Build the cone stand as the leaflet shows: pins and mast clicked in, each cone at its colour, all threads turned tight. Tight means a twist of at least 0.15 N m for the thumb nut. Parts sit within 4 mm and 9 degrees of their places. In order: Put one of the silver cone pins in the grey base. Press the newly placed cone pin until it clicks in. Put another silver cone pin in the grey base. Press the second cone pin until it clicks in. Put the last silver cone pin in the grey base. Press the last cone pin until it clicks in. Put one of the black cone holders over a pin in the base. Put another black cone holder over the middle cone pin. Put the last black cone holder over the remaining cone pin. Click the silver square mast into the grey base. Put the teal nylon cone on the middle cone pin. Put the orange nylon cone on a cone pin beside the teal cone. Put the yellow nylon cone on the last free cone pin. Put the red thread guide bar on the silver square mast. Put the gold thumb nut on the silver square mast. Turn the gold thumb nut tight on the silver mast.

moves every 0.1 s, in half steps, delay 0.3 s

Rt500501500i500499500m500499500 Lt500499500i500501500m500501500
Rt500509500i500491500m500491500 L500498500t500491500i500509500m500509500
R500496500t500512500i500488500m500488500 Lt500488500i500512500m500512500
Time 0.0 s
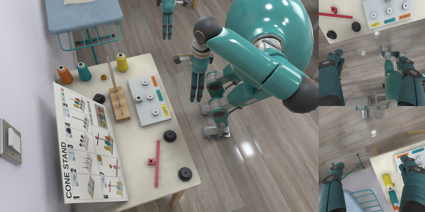C560 R513686465500600500501500400126t500425646i512574647m488574647e524639538 L536670376499600500498500600126t500575645i512426647m488426647e597625333

Rt500511500i500489500m500489500 L500498500t500489500i500511500m500511500
Rt500508499i500490499m500490499 L500498500t500491500i500511500m500511500
Rt500507500i500489500m500489500 Lt500493500i500511500m500511500
Rt500506500i500489500m500489500 Lt500494500i500511500m500511500
Rt500506500i500488500m500488500 Lt500494500i500511500m500511500
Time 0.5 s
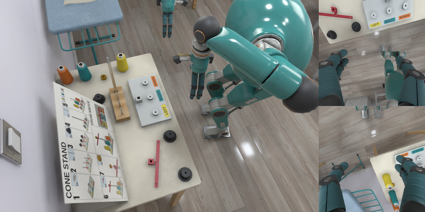C560 R513685465500600500501500400109t500436646i512562647m488562647e524639538 L536669376499600500498500600110t500564646i512437647m488437647e597625333

Rt500507500i500489500m500489500 Lt500494500i500511500m500511500
Rt500507500i500489500m500489500 Lt500493500i500511500m500511500 B501499502
Rt500508500i500488500m500488500 Lt500492500i500511500m500511500 B504497510
Rt500509500i500495500m500495500 Lt500491500i500512500m500512500 B509494522
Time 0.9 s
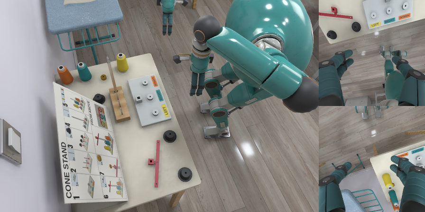C560 R513685465500600500500500400089t500444646i512550647m488550647e524639538 L536669376499600500498500600090t500556646i512450647m488450647e597625333

Rt500509500i500495500m500495500 Lt500491500i500512500m500512500 B515490534
Rt500509500i500496500m500496500 Lt500491500i500512500m500512500 B520487546
Rt500509500 Lt500491500i500513500m500513500 B525484556
Rt500507499i500493499m500493499 Lt500489500i500513500m500513500 B528482563
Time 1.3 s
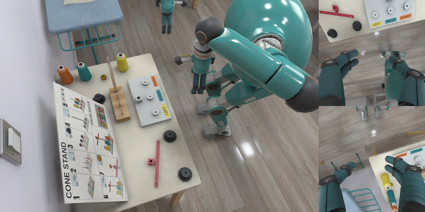C560 R512685463499600500504500400068t500452646i512538647m488538647e520639536 L538669374499600500495500600068t500548646i512462647m488462647e600625334

Rt500501500i500499500m500499500 Lt500488500i500511500m500511500 B530481569
Rt500502500 Lt500487500i500506500m500506500 B532481573
Lt500487499i500504499m500504499 B533480575
Lt500492499i500503499m500503499 B532480574
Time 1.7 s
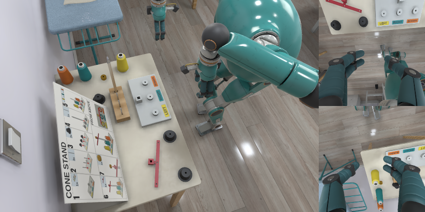C560 R502685450500600500520500402054t500463646i512534647m488534647e499639524 L542669367499600500479500598043t500537646i512477647m488477647e610625338

Lt500487495i500512496m500512496 B530481569
Lt500495500i500501500m500501500 B528483564
Lt500488496i500508497m500508497 B525485556
Lt500503502i500495502m500495502 B521487547
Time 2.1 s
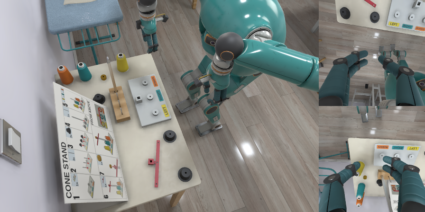C560 R493685431500600500542500409052t500464646i512533647m488533647e473639502 L551669359499600500457500590022t500522646i512483646m488483646e624625346

Lt500502501 B515490536
Lt500504503 B510493524
B505497511
hold
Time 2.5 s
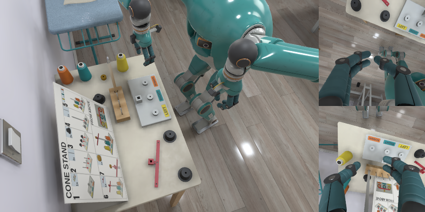C560 R488685413500600500558500419052t500465646i512534647m488534647e455639477 L559669354499600499441500581009t500514644i512488645m488488645e634625355

hold
hold
hold
hold
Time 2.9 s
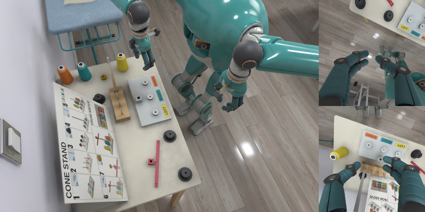C560 R488685410500600500561500421052t500465646i512534647m488534647e453639475 L560669353499600499438500579015t500517646i512485647m488485647e635625356

hold
hold
R482518471499492498500t500506500i500494500m500494500
R463538441498482497500t500512500i500488500m500488500
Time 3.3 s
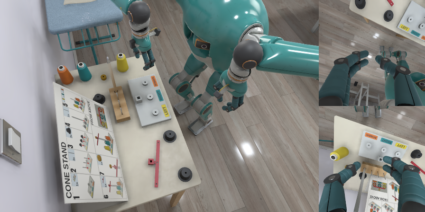C560 R488685410500600500561500421052t500465646i512534647m488534647e453639475 L561669353499600499438500579015t500517646i512485647m488485647e635625356

R454550423498478497500t500512500i500488500m500488500
R452552419498478497500t500513500i500487500m500487500
R452552419498478497500t500506499i500496499m500496499e522532448
R452550419496478498500t500518493i500486495m500486495
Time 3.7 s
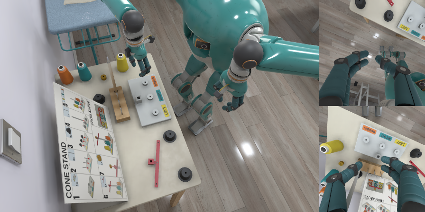C560 R483691402502600499568498426038t500472646i512527647m488527647e453643472 L561669353499600499438500579015t500517646i512485647m488485647e635625356

R452550419496478498500t500504499i500497499m500497499
R453550421496478498500t500516494i500487496m500487496
R459544431497480499500t500495503i500503502m500503502
R470534448497486499500t500506498i500495499m500495499
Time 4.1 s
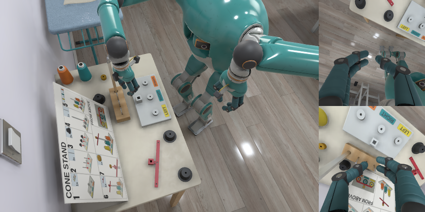C560 R472702384505600499579495439012t500486643i512515645m488515645e458650460 L561669353499600499438500579015t500517646i512485647m488485647e635625356

R482516471497492499500t500491504i500506503m500506503
Ri500504502m500504502
hold
hold
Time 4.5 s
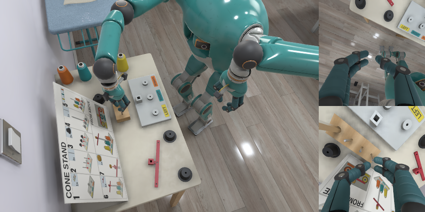C560 R464711371507600498586493450004t500490643i512511645m488511645e470658446 L561669353499600499438500579015t500517646i512485647m488485647e635625356

R504524500
R507548500499500503500
R506556501
R503546501e497518502
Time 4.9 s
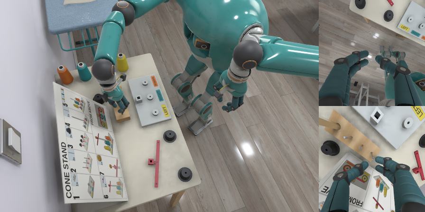C560 R463711371507600498586493450015t500483645i512516647m488516647e470658446 L561669353499600499438500579015t500517646i512485647m488485647e635625356

R500526500
hold
hold
Rt500504500i500496500m500496500
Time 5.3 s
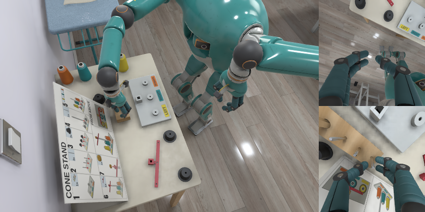C560 R464721371505600497586494450015t500483645i512516647m488516647e469663446 L561669353499600499438500579015t500517646i512485647m488485647e635625356

Rt500505500i500495500m500495500
Rt500505500i500495500m500495500
Rt500505500i500495500m500495500
Rt500505500i500495500m500495500
Rt500505500i500495500m500495500
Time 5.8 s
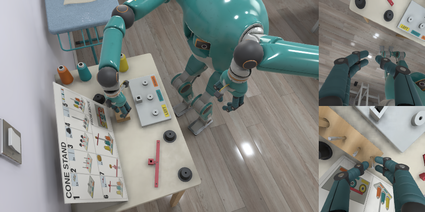C560 R464721371505600497586494450011t500486645i512514647m488514647e469663446 L561669353499600499438500579015t500517646i512485647m488485647e635625356

Rt500505500i500494500m500495500
Rt500503499i500497499m500498499
Rt500505497i500495497m500497498
hold
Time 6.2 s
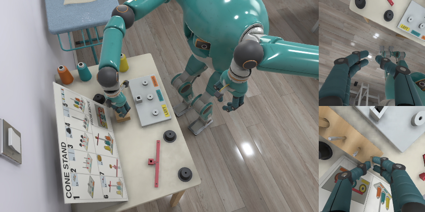C560 R464721371505600497586494450000t500491646i512509647m488508647e469663446 L561669353499600499438500579015t500517646i512485647m488485647e635625356

Rt500507497i500492497m500496499
R501504502
R501472502t500506498m500497499
R508442502
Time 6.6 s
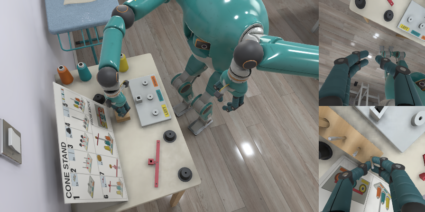C560 R464721371505600497586494450000t500493645i512508647m488504645e469663446 L561669353499600499438500579015t500517646i512485647m488485647e635625356

R541446505
R580476511502500499500
R597494512t500504498i500493497e497492507
R598498514502502499500t500502499i500495498m500500501e501490502
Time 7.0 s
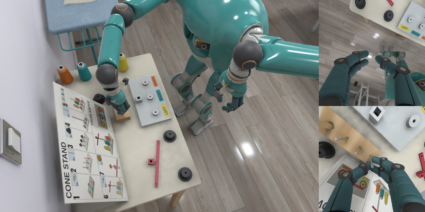C560 R465715371506600497586494450000t500494645i512507647m488503645e469660447 L560669353499600499438500579015t500517646i512485647m488485647e635625356

R601500514e507492496
R596506513501500497500
R569520508m500500499
R541534505
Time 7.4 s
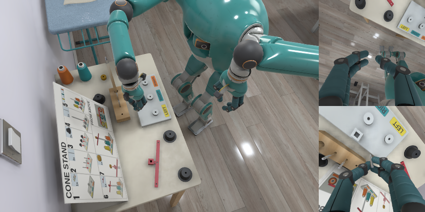C560 R485712373506600498586494449000t500493645i512507647m488503645e468657448 L561669353499600499438500579015t500517646i512485647m488485647e635625356

R518524503
R504508500
Rt500502499i500498499
Rt500503499m500499500
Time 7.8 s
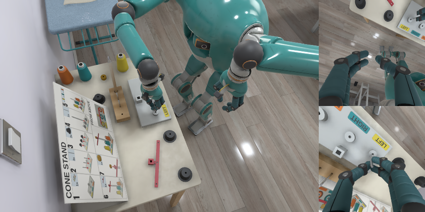C560 R501716375507600498586493449000t500493645i512507647m488504645e470659445 L561669353499600499438500579015t500517646i512485647m488485647e635625356

Ri500498499m500498500
Rt500504498
Rt500504498i500497499m500497499
Rt500505498
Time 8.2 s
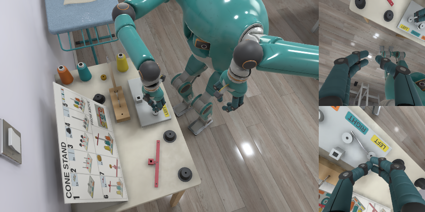C560 R501717375507600498586493449000t500494645i512504646m488504645e470659445 L561669353499600499438500579015t500517646i512485647m488485647e635625356

Rt500501500i500499500m500499500
hold
hold
Rt500502499
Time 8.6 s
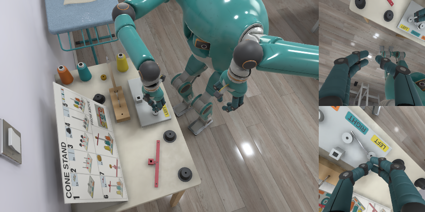C560 R501717375507600498586493449000t500495644i512504646m488504646e470659445 L561669353499600499438500579015t500517646i512485647m488485647e635625356

Ri500498499
hold
hold
hold
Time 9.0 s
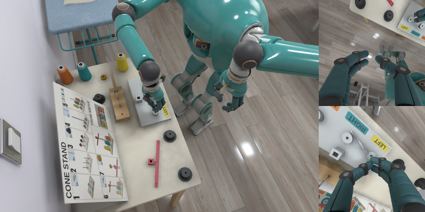C560 R501717375507600498586493449000t500495645i512505646m488504646e470659445 L561669353499600499438500579015t500517646i512485647m488485647e635625356

R501504509497488502500
R502508518493476504500t500498500i500502500m500502500
R501510521492470505500t500492500i500508500m500508500
R500510519490470506500t500490500i500510500m500510500
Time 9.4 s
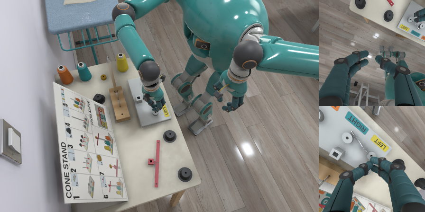C560 R501717375507600498586493449000t500495645i512504646m488504646e470659445 L561669353499600499438500579015t500517646i512485647m488485647e635625356

R500510519490470506500t500491501i500509501
R501510521492470505500
R500510519492472505500m500503500e485496517
R500508519492472505500i500501500
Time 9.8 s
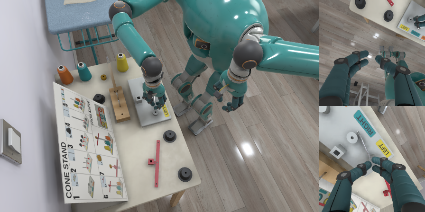C560 R501719379503600492596495471007t500487645i512511646m488511646e464661451 L561669353499600499438500579015t500517646i512485647m488485647e635625356

R500506519492470505500
R502510518493472504500
R500506512497484502500
R499502503498496501500
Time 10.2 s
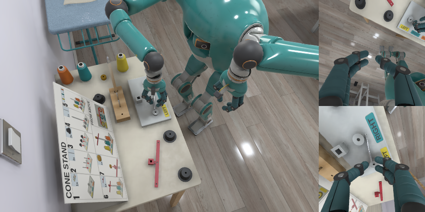C560 R501720383501599487600497491013t500484646i512515647m488515646e461660454 L561669353499600499438500579015t500517646i512485647m488485647e635625356

hold
hold
R498516497
R496532493501500502500
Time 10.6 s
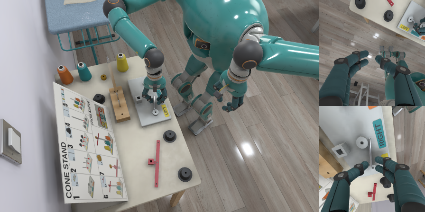C560 R501722385501599483600500504014t500484646i512515647m488515646e459661457 L561669353499600499438500579015t500517646i512485647m488485647e635625356

R497538495
R499530498
R500518500
R500506500
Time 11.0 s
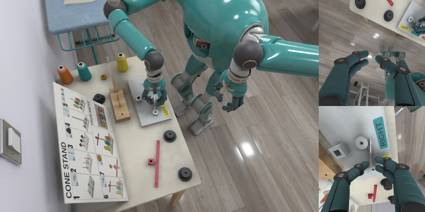C560 R501725385501599484600500504014t500484646i512515647m488515646e460663456 L561669353499600499438500579015t500517646i512485647m488485647e635625356

hold
hold
Ri500501501
R497502499
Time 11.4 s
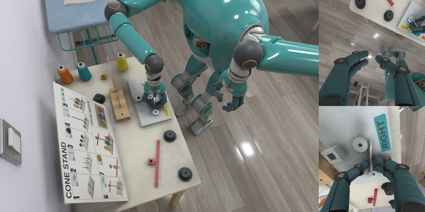C560 R501729385500599484600500504014t500484646i512514646m488515646e460665456 L561669353499600499438500579015t500517646i512485647m488485647e635625356

Ri500502501
R498500501
Rt500506500i500496501m500496501
Ri500496500m500496500
Ri500495500m500495500
Rt500506500i500494500m500494500
Rt500505500i500494500m500495500
R497500499t500501500i500493500m500499500
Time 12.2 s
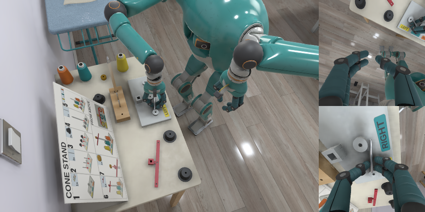C560 R501729385500599484600500504007t500488646i512513647m488512647e460665456 L561669353499600499438500579015t500517646i512485647m488485647e635625356

Rt500503499i500497499m500497499
Rt500506497i500494497m500495498
R497502499t500509496i500493496m500493497
hold
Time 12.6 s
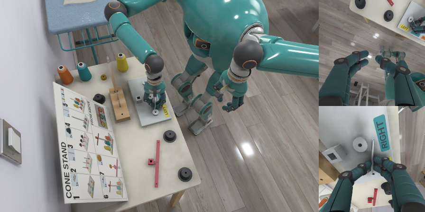C560 R501729385501599484600500504004t500490647i512512648m488510647e460665456 L561669353499600499438500579015t500517646i512485647m488485647e635625356

Rm500493497
Ri500494498
hold
hold
R500490500
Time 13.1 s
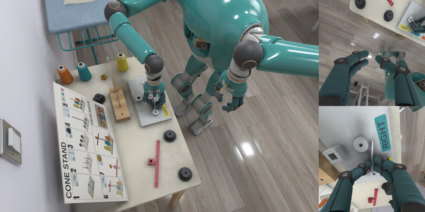C560 R501729385500599484600500504001t500491646i512511647m488509647e460665456 L561669353499600499438500579015t500517646i512485647m488485647e635625356

R500478500
R500464500
R500454500
R500450500
R500452500
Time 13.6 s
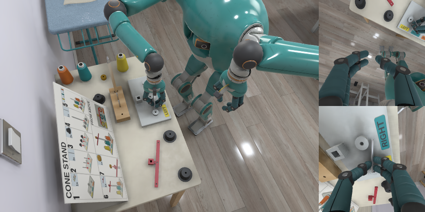C560 R501726385500599484600501504001t500491646i512511647m488509647e460664456 L561669353499600499438500579015t500517646i512485647m488485647e635625356

R500470500
hold
hold
hold
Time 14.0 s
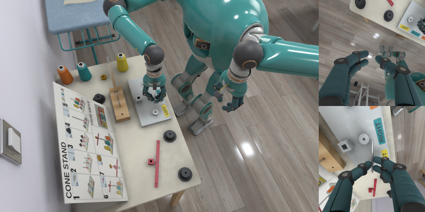C560 R501715385500599483600501504001t500491646i512511647m488509647e460659456 L561669353499600499438500579015t500517646i512485647m488485647e635625356

hold
L499500498501502502500
L494502494503506505500
L489502493506510510500e503522486
L485502491507514515500e504528483
L479504489508518516500e502536477
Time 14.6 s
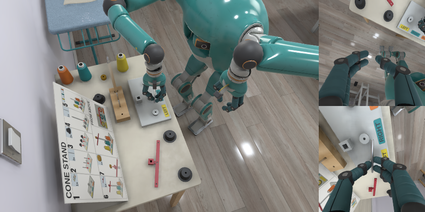C560 R501715385500599484600500504001t500491646i512511647m488509647e460658456 L560669353498600500439499579015t500517646i512485647m488485647e635626355

L470506490509522518500e494544471
L461508491508526521500e487548468
L454506494509530522500e479550463
L445504499508536524500e468546464
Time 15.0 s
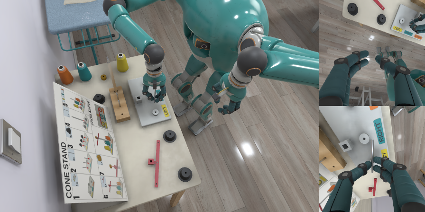C560 R501715385500599484600500504001t500491646i512511647m488509647e460658456 L557670351489599505448490585015t500517646i512485647m488485647e635632352

L438504506505538523500e458546463
L431500515502540522500e447540465
L427500520501542521500e440530469
L426496525498542520500e436520474
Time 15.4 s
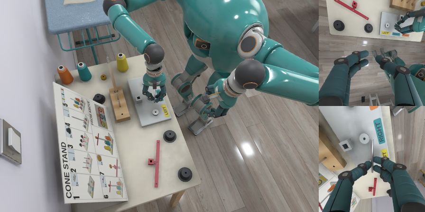C560 R501715385500599484600501504001t500491646i512511647m488509647e460658456 L547671350475596516472477593015t500517646i512485647m488485647e630642344

L430494532496540517500e435512479
L434492534493538516500e434504485
L440490536492536514500e437498490
L447490536493532511500e446494494
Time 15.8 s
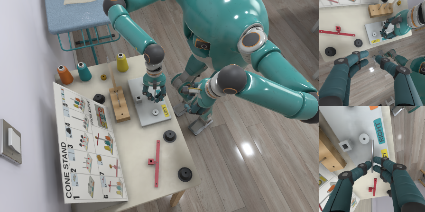C560 R501715385500599484600500504001t500491646i512511647m488509647e460658456 L531671354467591526506474596015t500517646i512485647m488485647e617650337

L458492531494526509500e451490498
L467492526493520507500e464492499
L478494518494514506500e472492501
L488496510498508504500e491494501
